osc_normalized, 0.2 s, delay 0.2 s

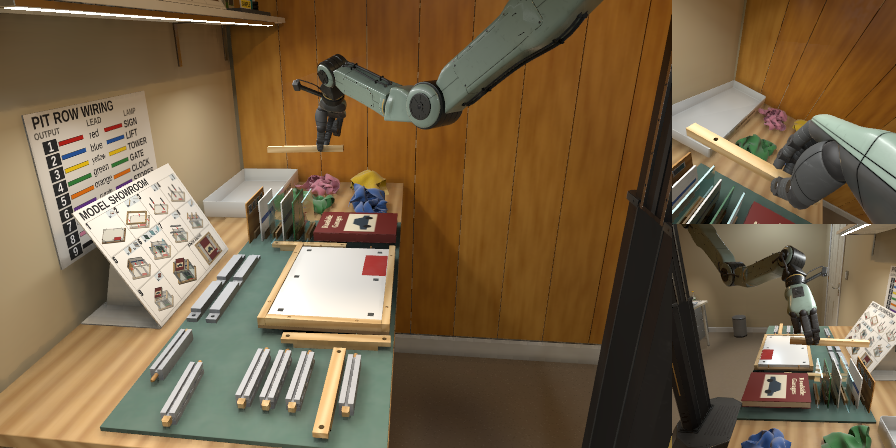R 662 -526 279, 20 1 -98, 3 -100 0, 10, tips 20 41 148, 30 70 150, 9 70 150, -14 51 68. Base. Camera 329 914 581, 19 -92 -36, -98 -19 -3

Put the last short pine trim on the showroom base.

[-0.144, 0.192, -0.141, -0.006, -0.005, 0.003, 1.00, 0.000, 0.000, 0.000, 0.000, 0.000, 0.000, 0.000, 0.000, 0.000, 0.000, 0.000, 0.000, 0.000, 0.000, 0.000]
